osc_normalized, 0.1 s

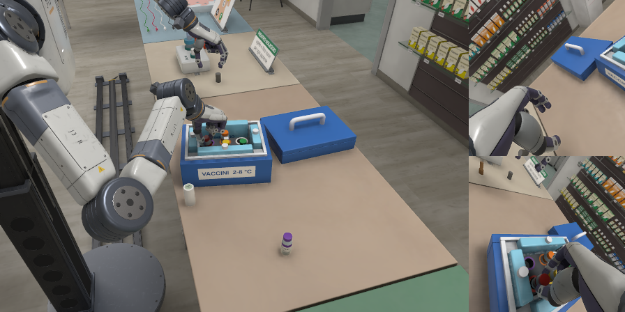R 438 -74 115, 1 1 -100, 83 56 1, 9, tips 15 26 125, 17 55 123, 6 45 63, -10 43 56, -22 42 50. L 518 234 193, 0 0 -100, -98 19 0, 52, tips 15 -13 125, 24 -80 125, 6 -80 125, -10 -40 66, -21 -39 59. Base. Camera 295 -889 728, 20 75 -64, 96 -27 -1

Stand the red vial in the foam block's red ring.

[0.001, 0.000, 0.005, 0.000, 0.000, 0.000, 1.00, -0.009, -0.007, -0.002, 0.000, 0.000, 0.000, 0.000, 0.000, 0.000, 0.000, 0.000, 0.000, 0.000, 0.000, 0.000, 0.000, 0.000, 0.000, 0.000, 0.000, 0.000, -0.08, 0.000, 0.000, 0.000, 0.000, 0.000, 0.000, 0.000, 0.000, 0.000, 0.000, 0.000, 0.000, 0.000, 0.000, 0.000, 0.000, 0.000, 0.000]
